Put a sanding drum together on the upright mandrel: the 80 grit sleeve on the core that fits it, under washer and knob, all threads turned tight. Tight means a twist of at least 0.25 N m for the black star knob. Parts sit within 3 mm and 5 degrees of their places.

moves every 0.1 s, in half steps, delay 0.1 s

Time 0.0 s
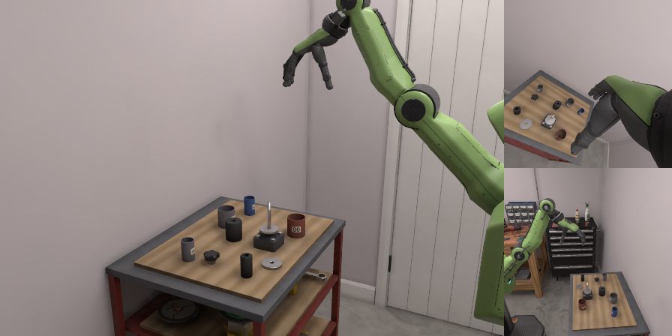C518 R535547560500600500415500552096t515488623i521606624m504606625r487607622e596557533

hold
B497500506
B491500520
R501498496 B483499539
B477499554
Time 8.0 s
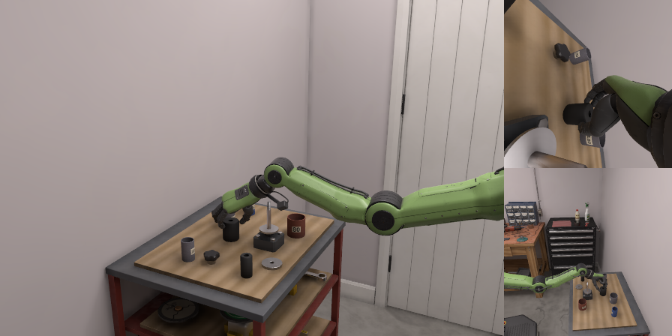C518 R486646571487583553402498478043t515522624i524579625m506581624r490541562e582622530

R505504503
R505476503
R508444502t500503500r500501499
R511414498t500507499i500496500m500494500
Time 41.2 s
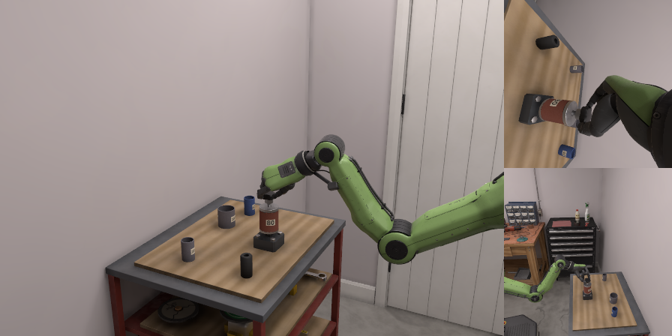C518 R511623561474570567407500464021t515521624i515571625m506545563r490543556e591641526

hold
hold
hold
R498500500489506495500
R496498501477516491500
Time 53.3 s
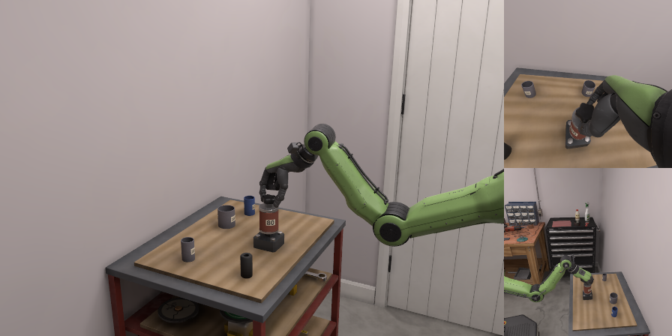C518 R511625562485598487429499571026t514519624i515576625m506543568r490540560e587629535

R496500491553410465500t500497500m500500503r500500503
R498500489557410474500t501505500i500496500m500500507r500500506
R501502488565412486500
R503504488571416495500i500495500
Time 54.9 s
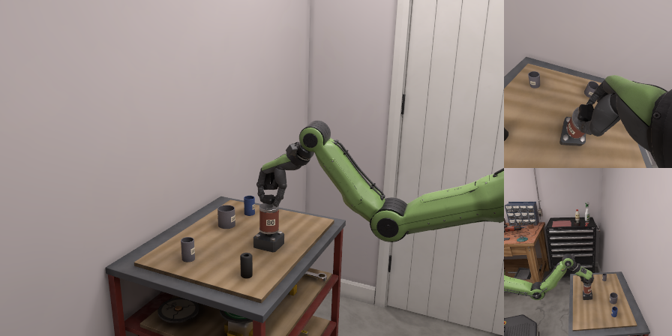C518 R512626562472594482442499582020t513524624i516573625m506543567r490540559e589633535

R504500501488520516500t500498500i500502500
R492498500517466471500t500497500i499503500
R486494497535436453500t500496500i500504500
R491498494541426456500i500502500
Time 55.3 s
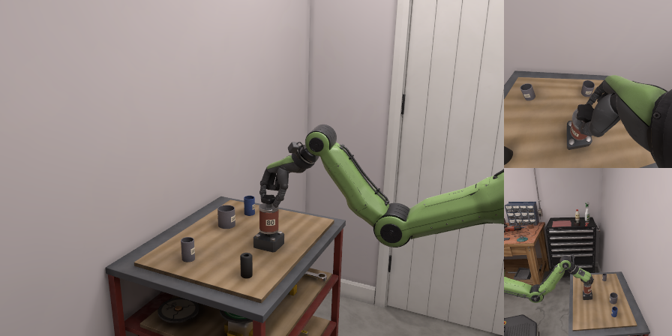C518 R511626562482597485433499575025t513520624i515576625m506543568r490540560e588630535

R495498493545422465500t500497500
R496498491547422474500t502505500i500496500m500500506r500500506
R496500489551422481500i500495500
R500502490554424487500i500495500
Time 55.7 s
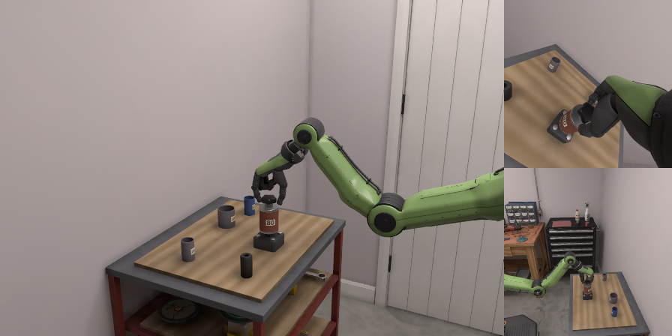C518 R511625562503599516403499526022t514522624i515575626m506543573r490540565e584626532

R504504491559428495500t501500500i500499500
R507504489559434501500t500507499i501491499m500500499r500500499
R504504491538458502500t500515496i502483496m500500497r500500497
Rt500520495i502477494
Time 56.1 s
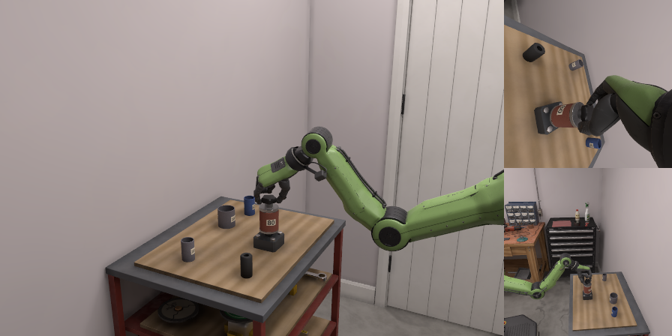C518 R512626561490585551402500482020t516523624i515573626m506543573r490540564e587635529

R500500500502498500500m500500497r500500497
Rt500520494i503478494m500500497r500500497
Rt501525492i504474492m500500497
Rt503538485i506462484m500500497r500500497
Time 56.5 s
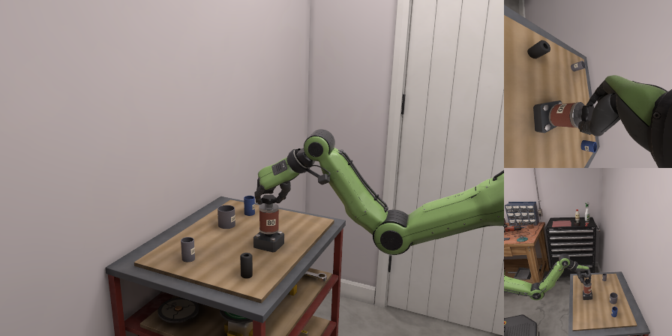C518 R512626561490585552402500481019t515524624i515573625m507543568r490540560e587635529

R500498500496502499500t504540483i507459482m500500497
R498498502486512497500t503541482i506458481m500500497r500501497
R497496503476524497500m500500497
R497496505466536496500t504540482r500501498
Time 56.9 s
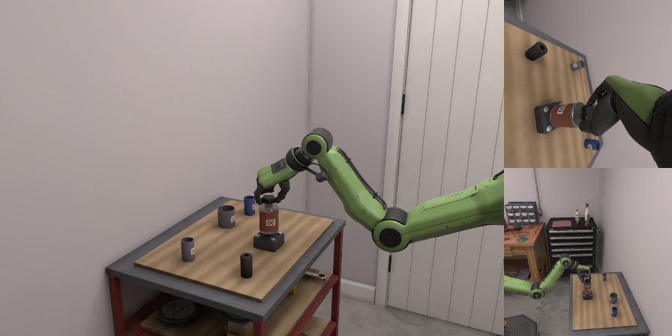C518 R511626561495589544401500490018t514525624i516573625m507544565r490541557e586632530

R498496508461544500500
R500496508460548503500t506540482m500501499r500501499
R500496508464550506500
R501498506468544507500
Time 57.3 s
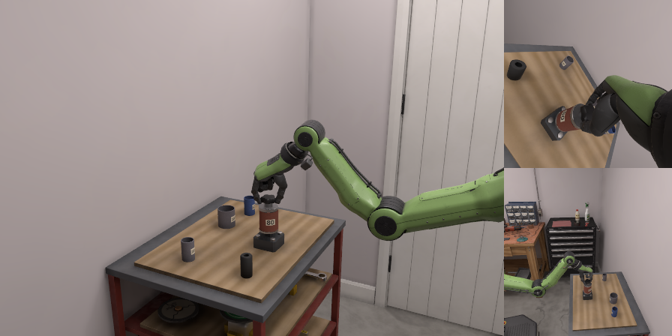C518 R511626562504598517403499524018t511525624i517573625m507544563r490542556e584626532

R501498504476536507500
R502498502487522505500t510540482m500501499r500501500
R502498502
hold
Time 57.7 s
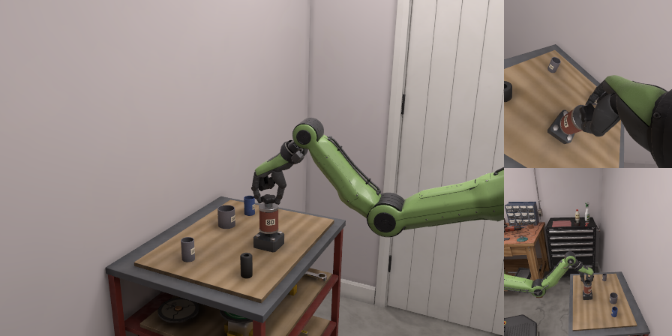C518 R511626562502600506409499540019t511525624i517573625m506545562r490543556e584625533

hold
hold
Rt511540482i505458481
R502498500
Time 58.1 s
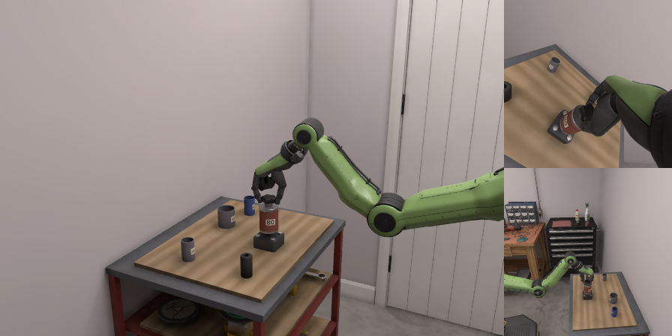C518 R511626562502600506408499540019t512525624i516573625m506545562r490543556e584625533

hold
hold
R503498503491516504500
R503498503481532510500
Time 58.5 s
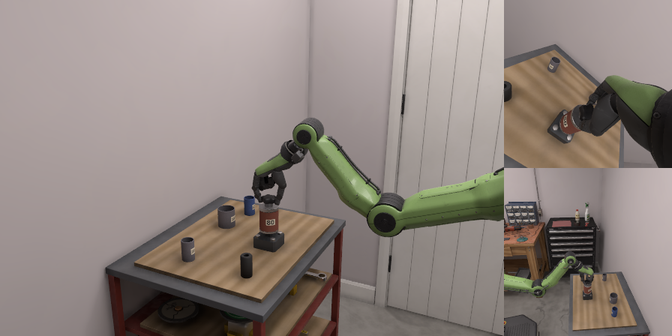C518 R511626562501600503410500544019t515525624i515573625m506545562r490543556e585625534

R505498505474544515500
R507498506471550518500
R507498506472552524500
R509498506475550527500
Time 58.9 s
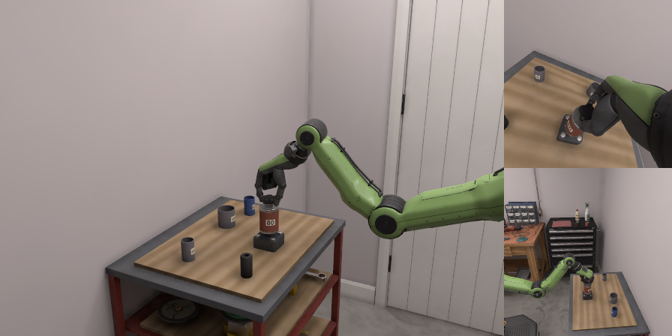C518 R511626562485598486430500571019t513525624i515573625m506545562r490543556e587629535

R509500506477542528500
R509500504482534525500
R507500504488520516500
Rt513540482
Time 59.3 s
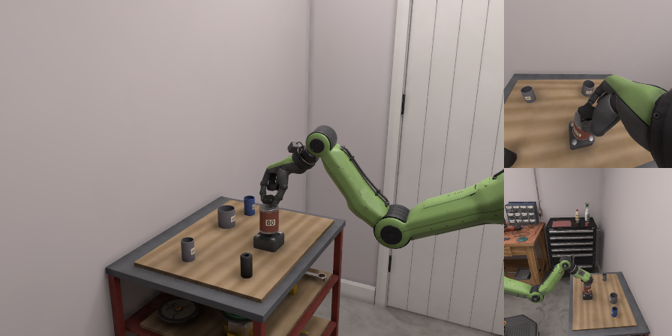C518 R511625562465591479449500586019t510526623i516573625m506545562r490543556e590635535

R505498505
R505498505500502500500
R505498505500504502500
R509500506493516515500
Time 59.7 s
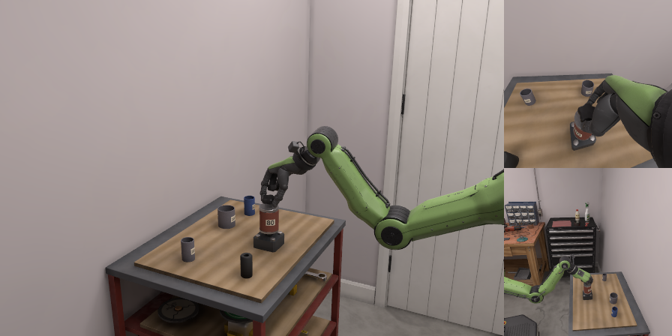C518 R511625562465591479450500586019t511525624i516573625m506545562r490543556e590635535

R511502505488528528500
R511500505489522522500t514540482i506458482
hold
hold
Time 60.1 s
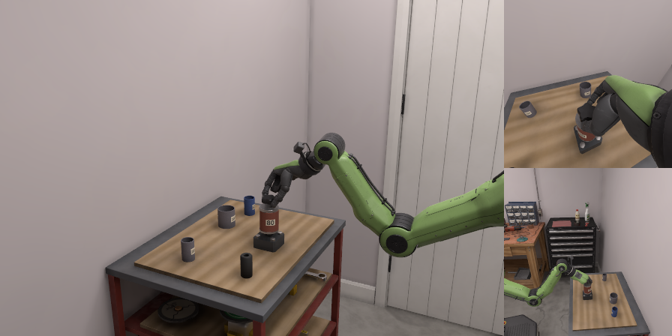C518 R512626562450584478461500592019t511526623i516574626m506545562r490543556e594640535

Rt512531489i504467489
Rt504511498i500488498
R505498505t499499500i498501500
Rt498498500i498502500
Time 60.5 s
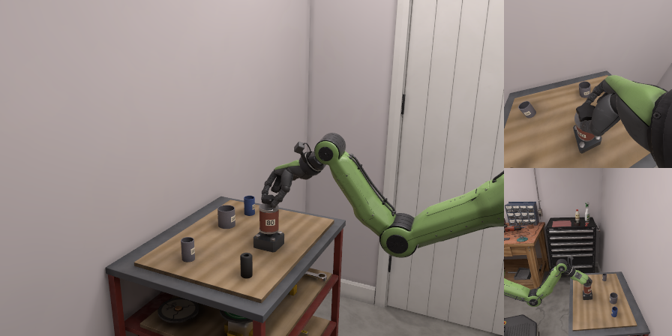C518 R512625562450584479461500592022t510524624i517576626m506545562r490543556e594640535

Rt500497500i499503500
Rt500497500i499503500
Rt502492500i498505499m500499505r500498504
Rt503494500i499502499m500499506r500499505
